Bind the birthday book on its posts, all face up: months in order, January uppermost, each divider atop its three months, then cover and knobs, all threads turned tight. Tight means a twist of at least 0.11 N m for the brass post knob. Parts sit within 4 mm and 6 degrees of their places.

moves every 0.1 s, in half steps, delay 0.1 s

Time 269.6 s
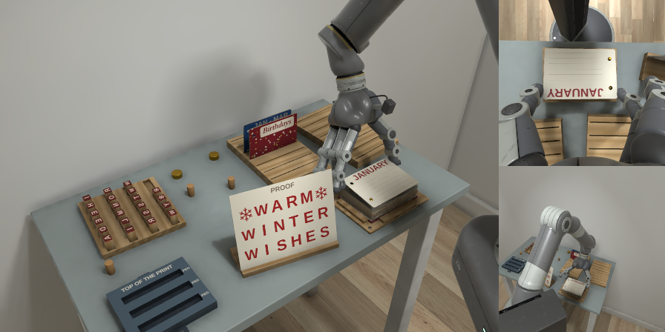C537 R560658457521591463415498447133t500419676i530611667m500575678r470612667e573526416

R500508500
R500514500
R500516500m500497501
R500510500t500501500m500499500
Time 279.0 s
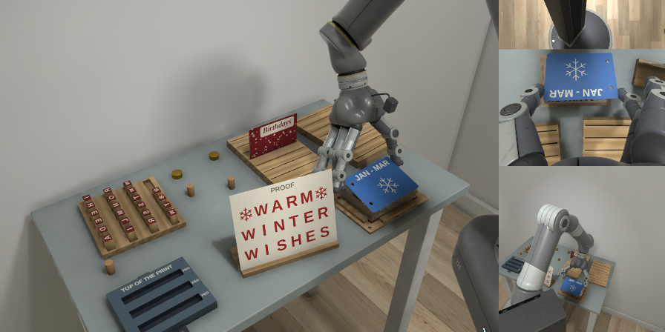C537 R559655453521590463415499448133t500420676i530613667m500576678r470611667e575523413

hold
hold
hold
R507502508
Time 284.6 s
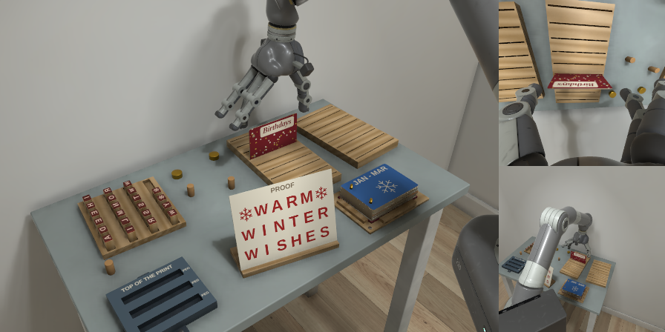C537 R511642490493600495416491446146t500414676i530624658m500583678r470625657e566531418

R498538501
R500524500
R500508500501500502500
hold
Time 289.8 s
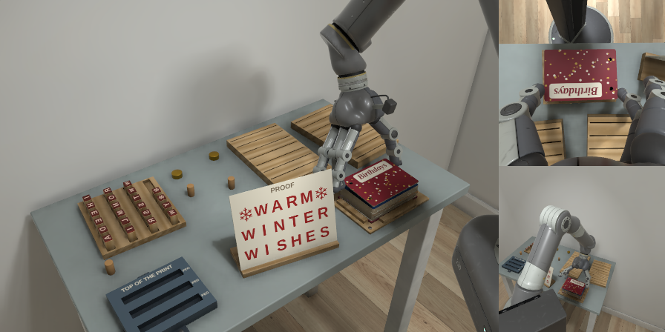C537 R561657456520591463414498449133t500420676i530611667m500576678r470612666e574525416

R499506498
R499506498
R500508500
R500510500t500502500m500496501
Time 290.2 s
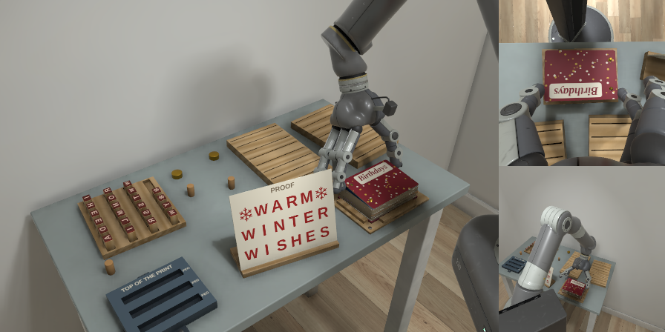C537 R561658456520591463414498449133t500420676i530611667m500576678r470612666e574526417

Rt500501500m500499500
Rt500499500m500501500
Rt500498500m500502500
Rt500496500m500503500
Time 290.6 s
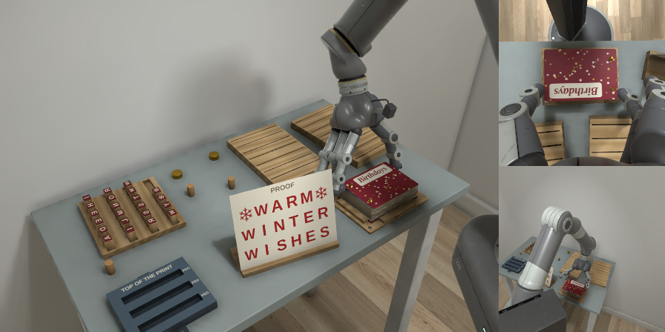C537 R561659456520591463414498449135t500419676i530611667m500578678r470612666e573527417

Rt500495500m500504500
Ri500506496m500504500r500506496
Ri500510493m500503500r500509493
Ri500510492r500509493
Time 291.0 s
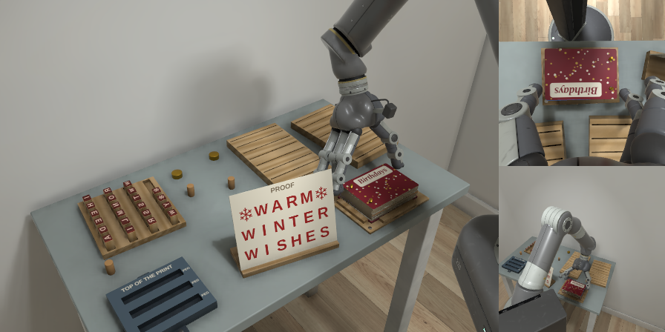C537 R561659456520591463414498449145t500414676i530615665m500583678r470616664e573527417

Ri500507494r500506495
Rr500504497
Rr500502498
hold
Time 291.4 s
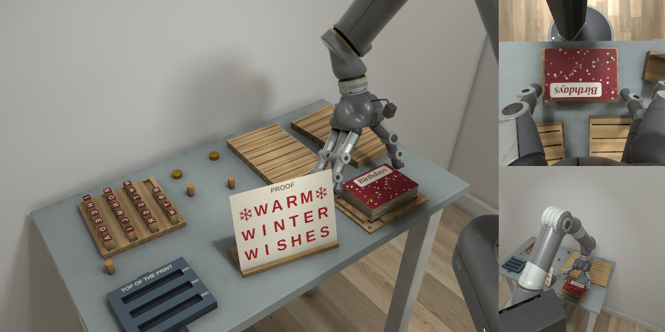C537 R561659456520591463414498449146t500414676i530623658m500584678r470624658e573527417

Ri500501499r500501499
Rr500504497
R500496500t500505500m500495500r500503497
R500478500t500513500m500487500
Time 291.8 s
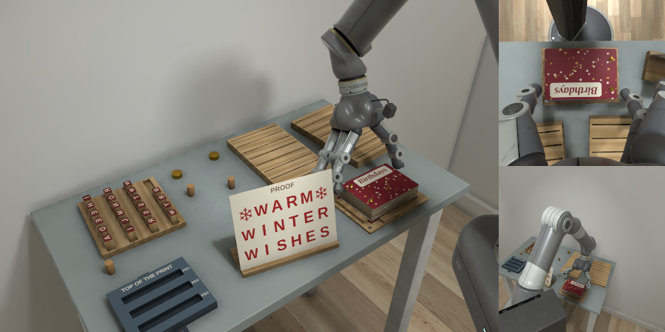C537 R561659456520591463414498449146t500414676i530624657m500583678r470624658e573527417

R498460501m500488500
R489456503508504506500t500509500m500488500
R475462508517508509500t500505500m500488500
R464478511519512509500t500505500m500487500
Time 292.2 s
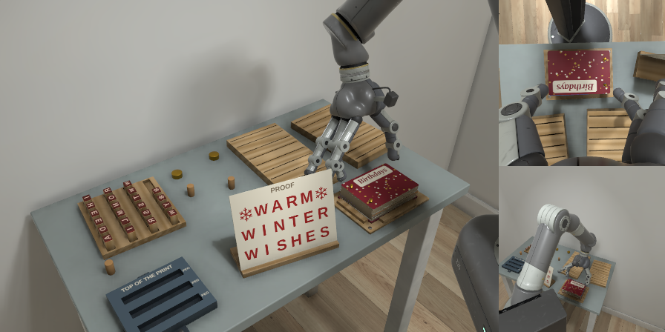C537 R559652457517593467413498451118t500427676i530624657m500568678r470625657e575523413

R452492514519516509500t500506500m500488500
R447500518521518508500t500508500m500488500
R446498516522518510500t500509500m500488500
R446498516522516510500t500510500m500488500
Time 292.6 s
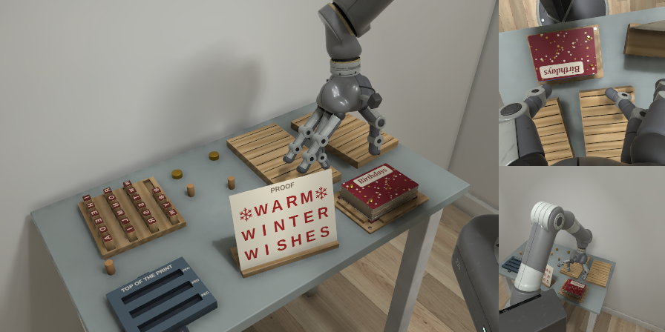C537 R548650461508598480408500461096t500433676i530624657m500553678r470625657e576519407

R446500516523516508500t500510500m500488500
R446500516523518506500t500510500m500488500
R446498516521518506500t500509500m500488500
R445498519514516504500t500509500m500488500
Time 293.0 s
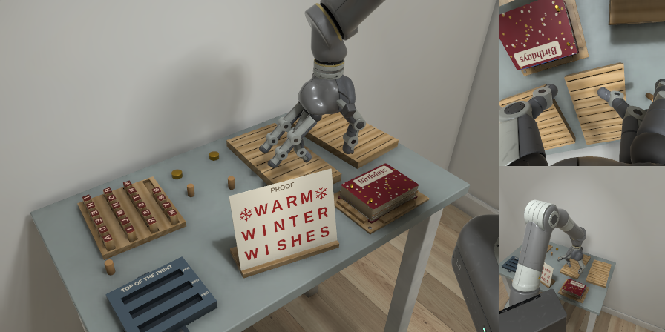C537 R536650465501600496403500474071t500444676i530624657m500538678r470625657e574518402

R445500519505516503500t500511500m500495500
R445502519501516502500t500512500m500495500
R448500520500516500500t500512500m500496500
R446498521502516499500t500512500
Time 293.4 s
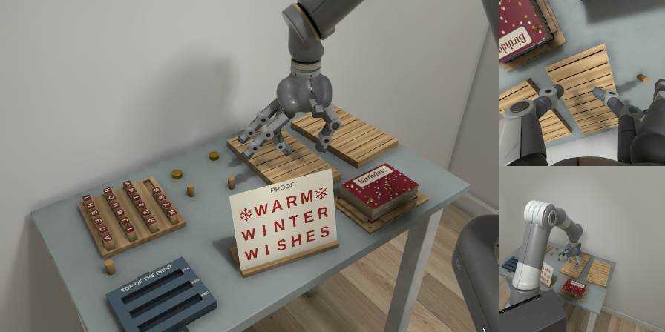C537 R524650469500600500401500487050t500456676i530624657m500529678r470625657e568520403

R445500519500516500500t500513500
R445500519501516502500t500502499i500499501m500496499r500499501
R448500520501518502500t500501499i500495505m500495499r500494505
R445500519500518500500t500502499i500501500m500500501r500500501
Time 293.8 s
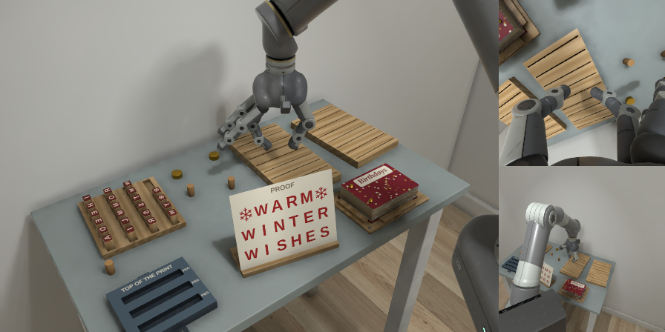C537 R512650474500600500400500500036t500466676i530624657m500525677r470624657e561525406

R445500519500516500500t500505500i500498502m500498500r500498502
R445500519501516502500i500498502r500496503
R448500520502516501500t500502500i500502498m500502500r500502498
R446500521502516499500t500502500
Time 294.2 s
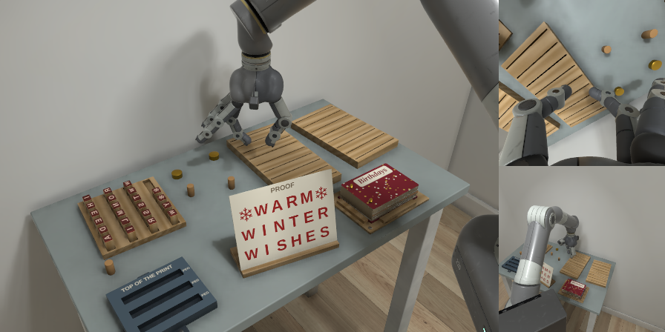C537 R500650478500600500401500513030t500470676i530622660m500523678r470620661e553532409

R445500519500516500500
R445500519501518502500
R445500519501518502500
R445500519500516500500
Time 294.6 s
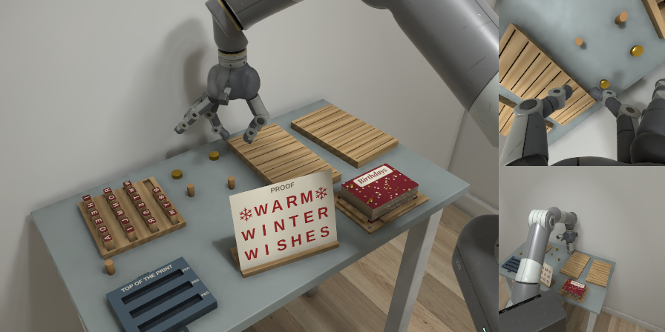C537 R488649482500600500403500526032t500471676i530625657m500526678r470624657e546539412

R446500521500516500500
R445502525502518501500r500505496
R447512531500518500500r500513490
R468536539499514496500r500519488
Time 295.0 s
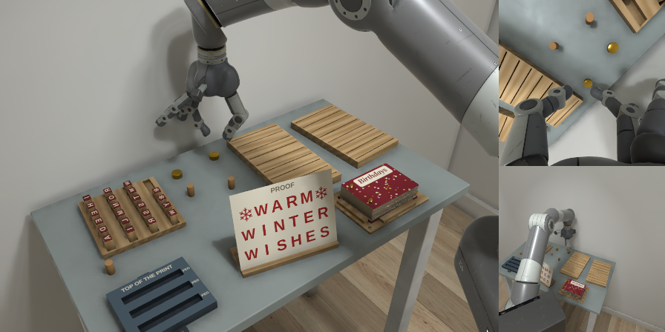C537 R476648484498600501407498536032t500471675i530625657m500526678r470597675e540547414

R492550542499510496500r500538474
R502542541r500547468
R501530539r500552463
R499522538i500502498r500555459
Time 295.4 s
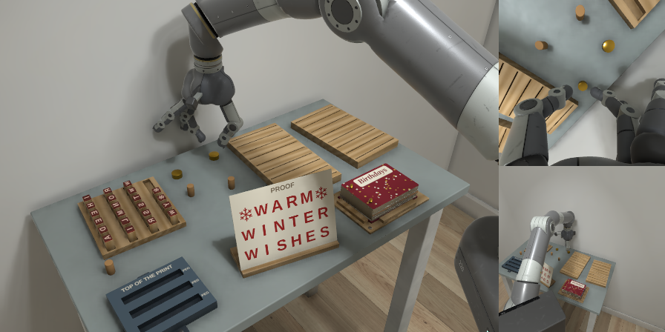C537 R475654485496600501407496536032t500471675i530623658m500526678r470585680e538552416

Ri500502498r500558455
Ri500501499r500560450
R495518539r500562446
Rr500563443
R493518540i500499501r500565440
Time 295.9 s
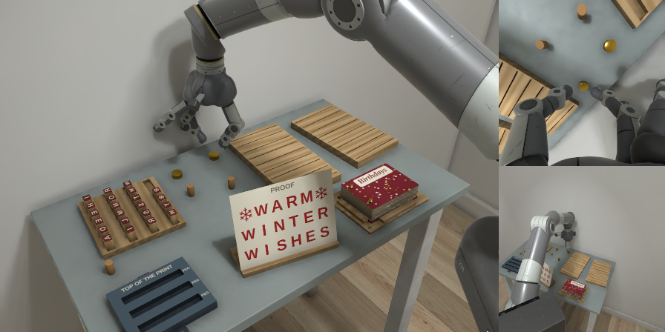C537 R475655485496600501407496536032t500471675i530625656m500526678r470588680e538552416

R494516535497510490500r500565437
R506510519497504490500r500565436
R515500500498494492500
R515488487498468494500
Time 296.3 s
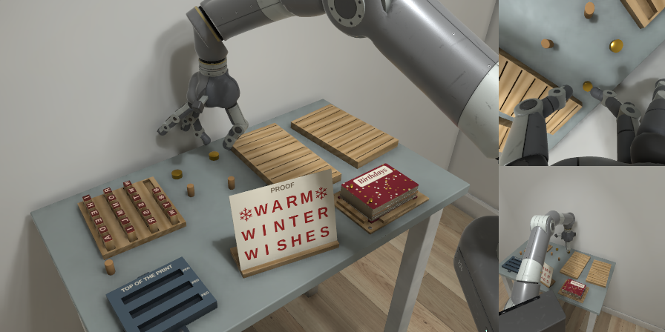C537 R479656484498600501406498534032t500471675i530624657m500526678r470600674e539550415

R506474484499440498500
R498474494501424502500r500535454
R498484507501418502500r500513480
R498490509500416500500r500497504
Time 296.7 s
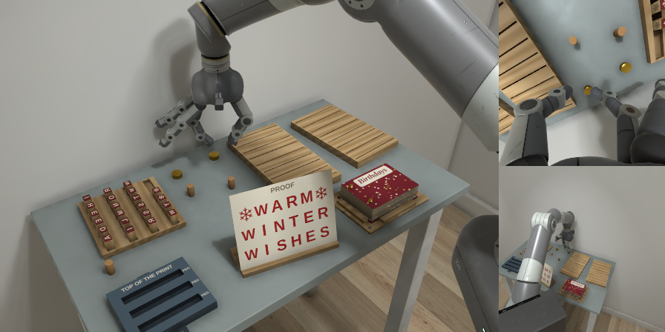C537 R480652482499600500401499487032t500471675i530624657m500526678r470637643e543545415

R497490511500416500500r500492509
R498494513500416500500r500490511
R495498518500416500500r500491509
R491502519500416500500r500494506
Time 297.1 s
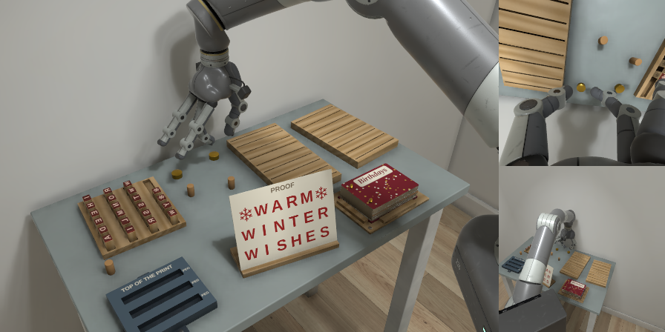C537 R479650484499600500429500429032t500471675i530624657m500526678r470629653e546546419

R489506520500420500500
R487520519502442499500r500499501
R483534513502466499500
R485530505500484500500
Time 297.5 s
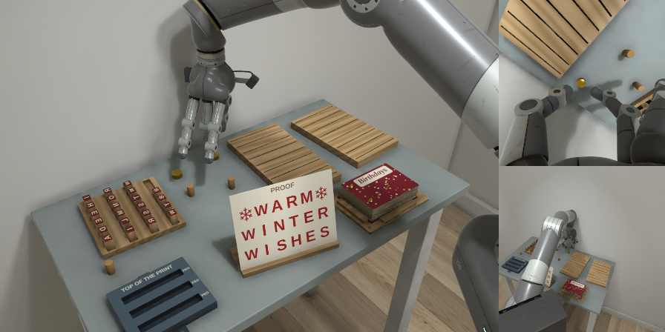C537 R477653489500600500473500404032t500471675i530624657m500526678r470625657e547552425

R492514502
R498504501
R498504501
hold
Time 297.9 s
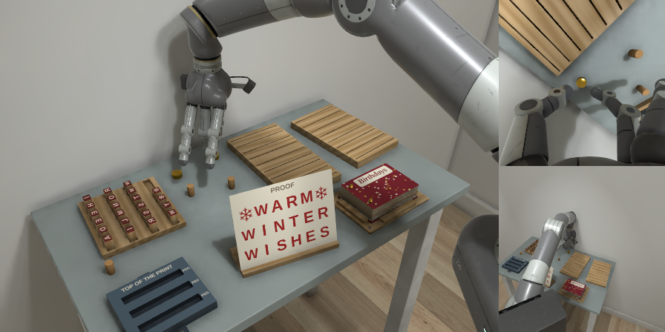C537 R475657489500600500477500403032t500471675i530624657m500526678r470625657e545556426

hold
hold
R500514500498500501500
R498528501
R498536501498500501500
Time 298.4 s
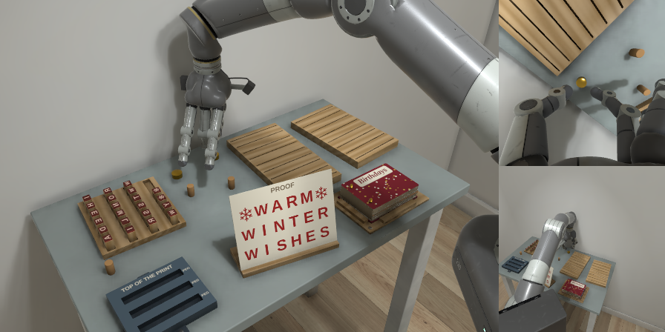C537 R475658489500600500477500403032t500471675i530624657m500526678r470625657e545557427

R498534501498500501500
R500532500
R500526500
R500514500
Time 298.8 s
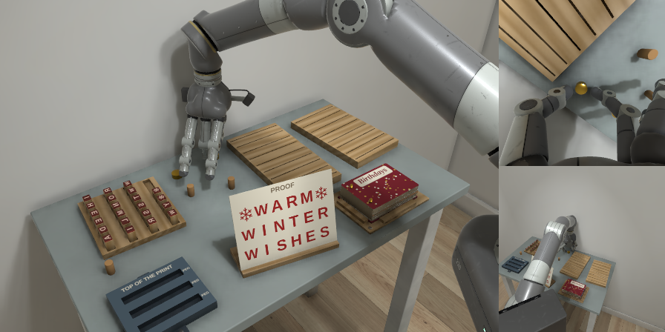C537 R475666489500600498477498403032t500471675i530624657m500526678r470625657e543561429

hold
hold
Rt500503500m500496500
hold
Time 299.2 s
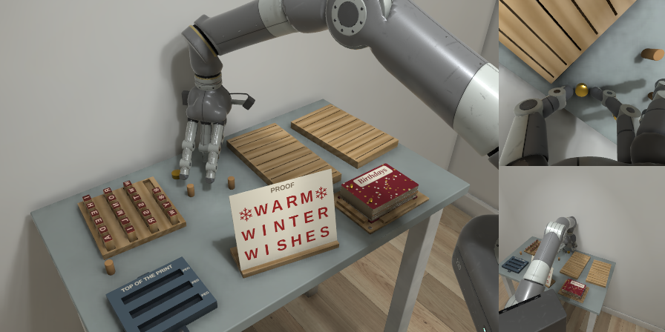C537 R475667490500600499477499403031t500472675i530624657m500526678r470625657e543562429

R499504498498500501500t500504500m500496500
hold
Rt500499500
Rt500502499i500496503m500494498r500496503
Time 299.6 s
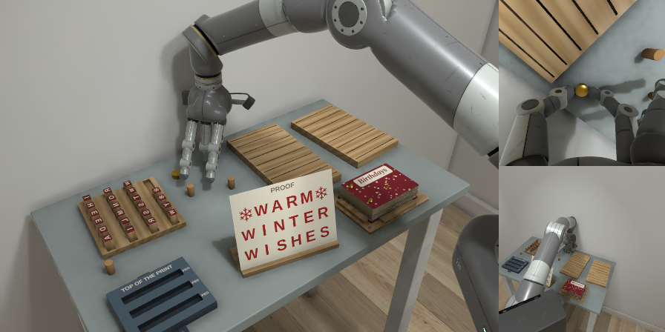C537 R475667490499600499477498403025t500474675i530624657m500522678r470625657e543562429

Rt500503499i500493506r500493506
Ri500492506r500493506
Rt500503500i500492506r500492506
Ri500492506r500492506
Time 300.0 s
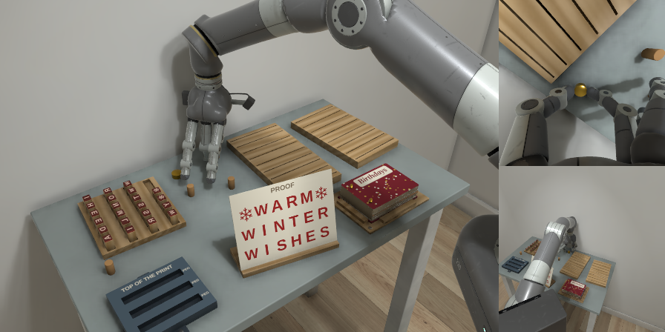C537 R475667490499600498477498403022t500474675i530617663m500519677r470618663e543562429

Ri500493505r500493505
Ri500492505r500493504
hold
Rr500496502
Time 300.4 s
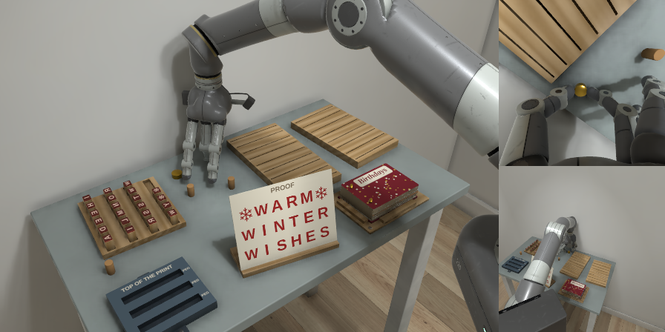C537 R475667490499600499477498403021t500474675i530608669m500519677r470608669e543562429

R499500498
R499494498
R499474498r500499501
R502448499t500503499
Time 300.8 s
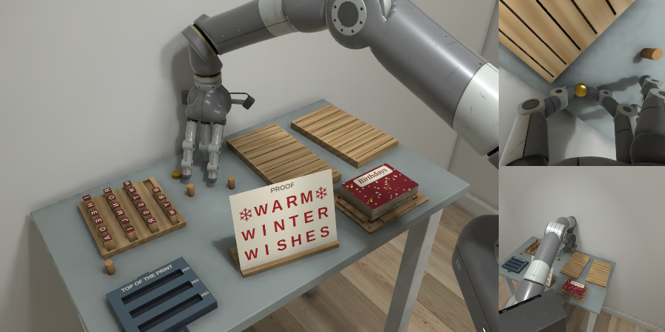C537 R475666489500600498477498403021t500475675i530606670m500519677r470606670e543562429

R508426500500502500500m500496499
R518416499500506500500
R534418496502512499500
R554426492502518499500
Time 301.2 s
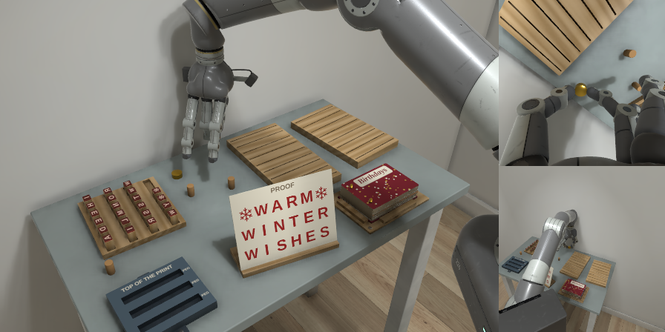C537 R477650489499600499474498403021t500475675i530606670m500519677r470605671e546554426

R577444491500524500500
R597464488499530498500
R606482485499532498500
R607494480499534498500
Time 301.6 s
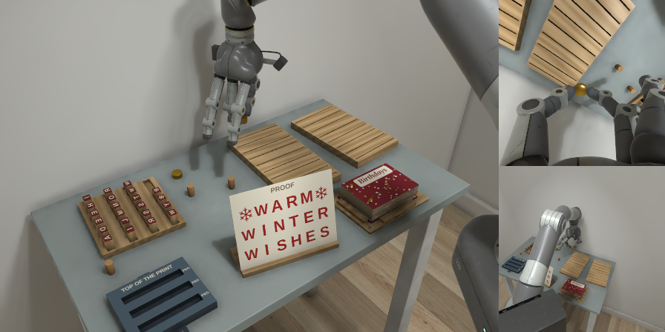C537 R495639487499600500456500410021t500475675i530606670m500519677r470605671e557537420

R605500475499536498500
R602500463499536498500
R596498452499538498500
R591498441499538498500
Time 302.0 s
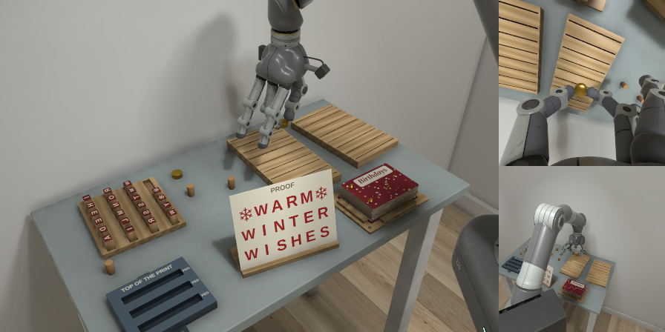C537 R518639480499600501433500426021t500475675i530606670m500519677r470605671e569524411

R584500433498536499500
R577500422498536499500
R571500416499536498500
R563498412499534498500
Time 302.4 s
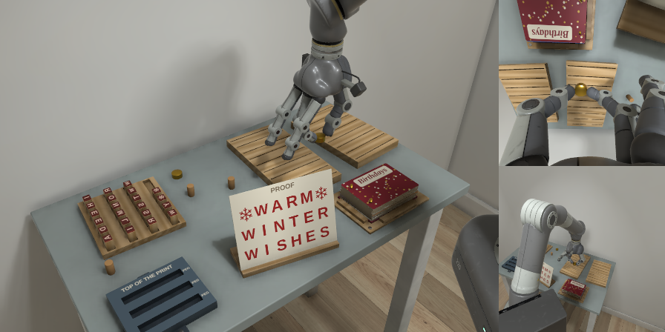C537 R537639464499600501415500448021t500475675i530606670m500519677r470605671e579514398

R561498413498534499500
R555502421498530499500
R539518449499522498500
R518532482498512499500
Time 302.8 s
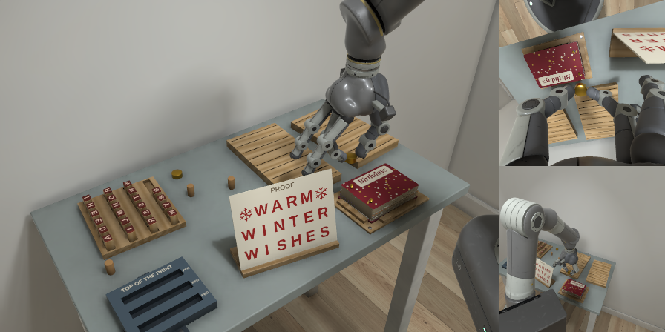C537 R549640446499600501405500470021t500475675i530606670m500519677r470605671e589507383

R504528501498504499500
R499516504
R500506500500500500500
R499502502
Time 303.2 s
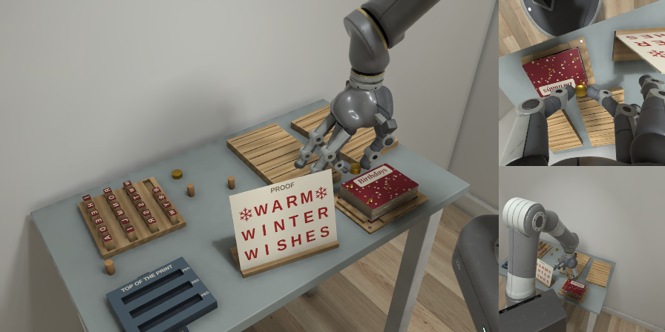C537 R551645446500600500404500473021t500475675i530606670m500519677r470605671e588508384

hold
hold
R500500500
hold
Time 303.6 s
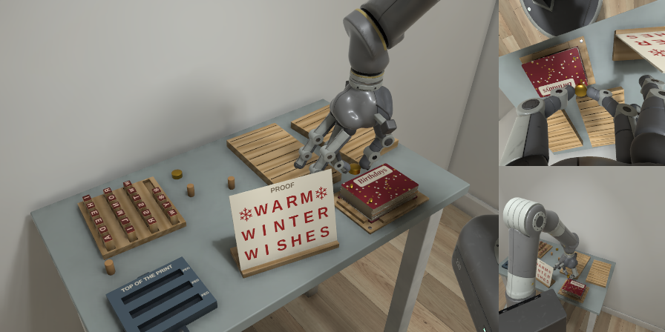C537 R550645446500600500404500474021t500475675i530606670m500519677r470605671e587508385

R500504500t500504499i500499501m500495499r500499500
R500518500t500505499i500496503m500494499r500496502
R500536500500498500500i500493504r500494503
R500538500t500505499m500493498r500493504
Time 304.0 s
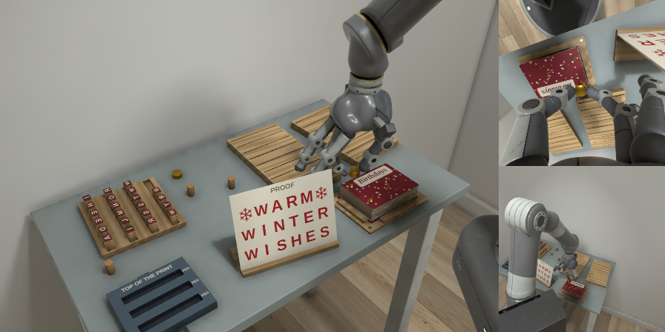C537 R550648446500600500404500473020t500476675i530604672m500519678r470603672e587508386

R499532498500498500500i500496502m500492497r500494503
R499520498t500505498i500496502r500496502
R500512500i500496502r500497501
R500508500
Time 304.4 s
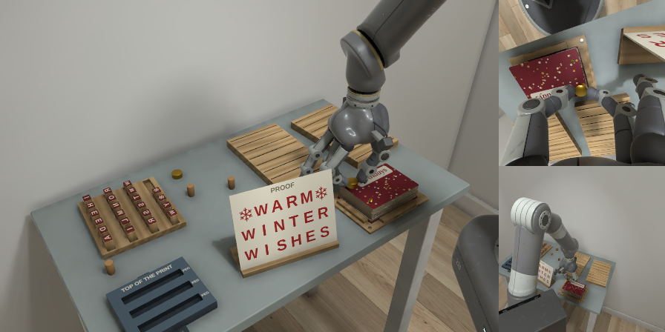C537 R550654446500600500404500472020t500476675i530598675m500519678r470596675e583510390

R500506500501506502500
R500504500500544500500
R501502502500584500500
R498502501500600500500
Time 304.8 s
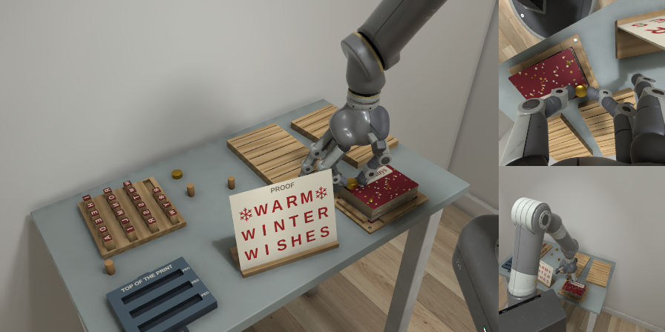C537 R550655446500600500400500494019t500476675i530596676m500519677r470595676e582511391

R500502500500604500500
R500502500500606500500
R502502499500606500500
R504502499500606500500
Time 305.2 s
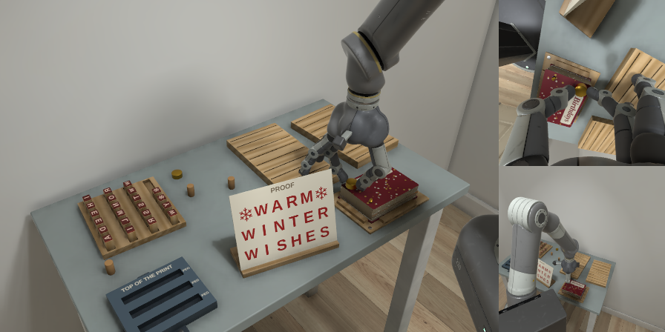C537 R550655447500600500426500567019t500476675i530596676m500518677r470595676e580511389

R504502499500608500500
R504502501498610501500
R502502501498610501500
R502502501500610500500
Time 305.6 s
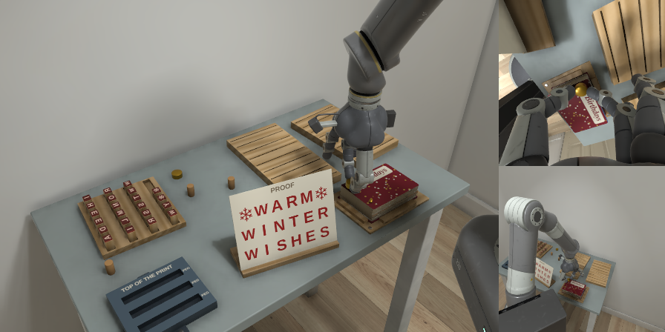C537 R551655447499600500498500600019t500476675i530596676m500519677r470595676e576511387

R500502500500610500500
R502502499500610500500
R501502498500610500500
R501502498500610500500e482504489
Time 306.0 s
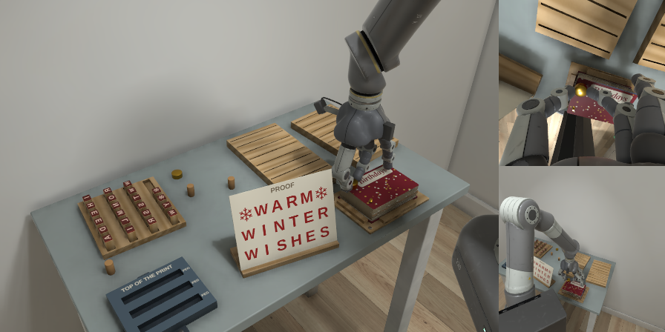C537 R551655447499600500573500569019t500476675i530596676m500518677r470595676e572512385

R501502498500610500500
R501502498500610500500
R501502498499608498500
R499502498498608501500
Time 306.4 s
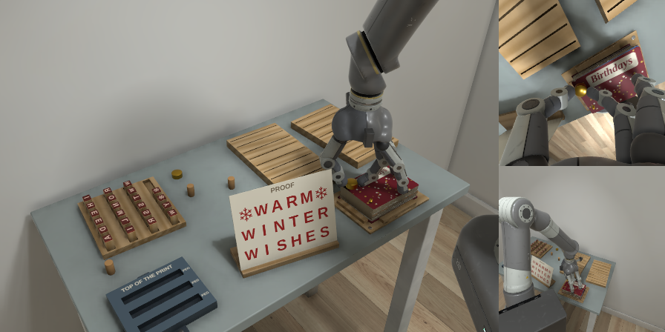C537 R551655446500600500600500493019t500475675i530596676m500518677r470595676e568513382

R499502498500608500500
R499500498500578500500
R500500500500534500500
hold
